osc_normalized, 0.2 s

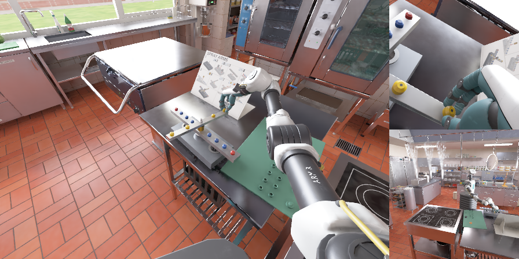R 654 -369 137, -3 14 -99, 94 34 2, 8, tips 15 35 124, 24 60 126, 6 57 124, -10 43 56, -22 42 51. Base. Head -17 44. Camera 72 -29 622, 69 -21 -69, -29 -96 0

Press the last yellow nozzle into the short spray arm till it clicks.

[0.001, 0.003, -0.027, 0.039, 0.014, -0.001, 1.00, 0.000, 0.000, 0.000, 0.000, 0.000, 0.000, 0.000, 0.000, 0.000, 0.000, 0.000, 0.000, 0.000, 0.000, 0.000, 0.000, 0.000, 0.000, 0.000, 0.000]
